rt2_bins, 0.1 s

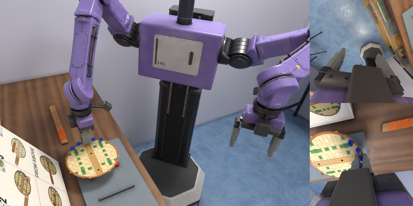R 495 -222 72, 0 1 -100, -68 -73 -1, 12. L 479 317 225, 0 0 -100, 0 -100 0, 94. Base. Camera 1048 184 712, -79 -22 -58, -31 95 6

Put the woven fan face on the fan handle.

0 115 108 128 128 128 128 255 128 128 128 128 128 128 0 128 128 128
